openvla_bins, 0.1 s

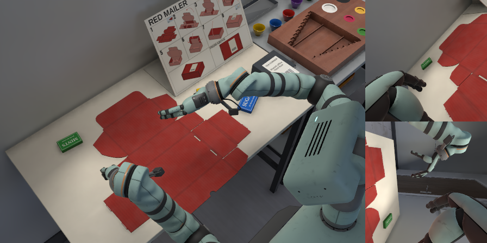R -23 -36 1134, -66 8 75, -67 39 -63, 81, tips 13 -10 103, 18 89 104, 3 90 105. L -168 176 1066, 1 60 80, 70 57 -44, 81, tips 13 10 103, 18 -89 104, 3 -90 105. Base. Camera 1116, -1 -60 -80

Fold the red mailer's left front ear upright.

136 139 135 112 144 115 255 128 128 128 128 128 128 128 128 128 128 128 128 128 128 128 255 128 128 128 128 128 128 128 128 128 128 128 128
